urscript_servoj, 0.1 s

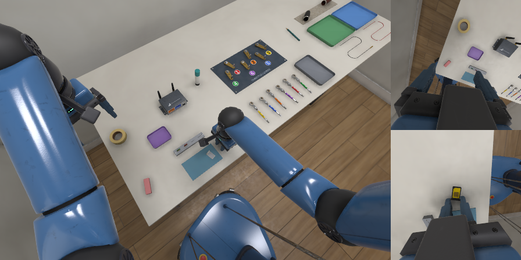R joints 14 -10 92 0 -82 89, 354 -285 814, 0 0 -100, -97 24 0, 22. L joints -24 40 75 0 -114 24, 594 -17 1100, 0 0 -100, 0 -100 0, 94. Torso joints 818. Base. Camera 274 -39 1491, 28 -31 -91, -77 -64 -1
servoj([0.2486, -0.1794, 1.6103, 0.0013, -1.4262, 1.5598]) # right
rq_move(194) # right
servoj([-0.4257, 0.6926, 1.3041, -0.0001, -1.9966, 0.4257]) # left
rq_move(0) # left
set_torso([0.818])
set_base([0.000, 0.000, 0.0000])

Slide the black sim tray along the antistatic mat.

servoj([0.2490, -0.1778, 1.6077, 0.0018, -1.4261, 1.5594]) # right
rq_move(156) # right
servoj([-0.4258, 0.6930, 1.3028, -0.0001, -1.9962, 0.4258]) # left
set_base([0.000, 0.000, -0.0001])
